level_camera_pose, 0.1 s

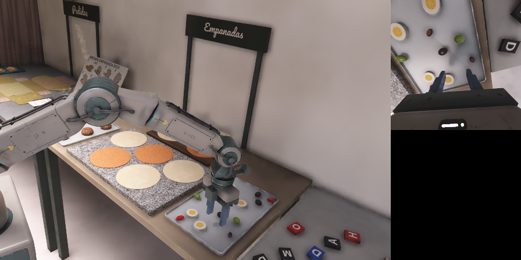R 119 613 719, -1 100 0, 59 0 -80, 50. Base. Camera 1489, 4 42 91, 100 -9 0
R530653430499600500559500420050 B500500500

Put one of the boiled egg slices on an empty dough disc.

R528653430
